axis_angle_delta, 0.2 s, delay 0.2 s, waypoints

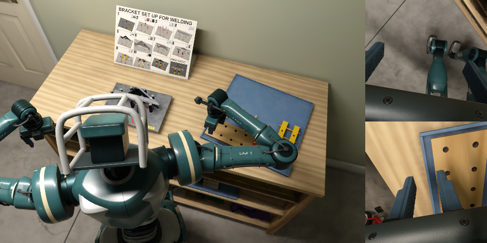R 234 -398 115, 0 0 -100, 75 -66 0, 30. L 347 269 156, 0 0 -100, 0 -100 0, 110. Base. Camera -363 -70 1200, 52 -17 -84, -29 -96 1

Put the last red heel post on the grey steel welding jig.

right position: -6.1 -9.7 0.0; rotation: -0.08 0.16 0.98 1.7
left position: -0.1 0.0 0.0; rotation: 0.94 -0.34 -0.05 0.1
base: 0.0 0.0 0.0
